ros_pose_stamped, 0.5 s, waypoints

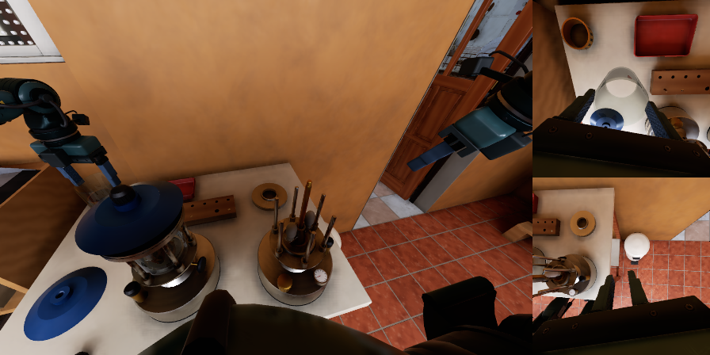R 318 -379 291, 41 11 -90, 26 -96 0, 25. L 556 332 182, 0 1 -100, -25 -97 -1, 89. Base. Camera 112 -20 488, 75 -18 -64, -23 -97 0
right_pose: {position: {x: 0.3179, y: -0.3788, z: 0.2907}, orientation: {x: -0.967, y: -0.130, z: -0.217, w: 0.027}}
right_gripper: {position: 0.0245}
left_pose: {position: {x: 0.5564, y: 0.3324, z: 0.1817}, orientation: {x: -0.992, y: 0.125, z: 0.000, w: 0.005}}
left_gripper: {position: 0.0886}
base: {forward: 0.0000, left: 0.0000, turn_left: 0.000}

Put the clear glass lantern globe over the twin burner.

right_pose: {position: {x: 0.3178, y: -0.3789, z: 0.2907}, orientation: {x: -0.967, y: -0.130, z: -0.217, w: 0.028}}
left_pose: {position: {x: 0.5253, y: 0.1796, z: 0.2992}, orientation: {x: -0.995, y: 0.104, z: 0.000, w: 0.002}}
left_gripper: {position: 0.0826}
base: {forward: -0.0002, left: 0.0001, turn_left: 0.000}
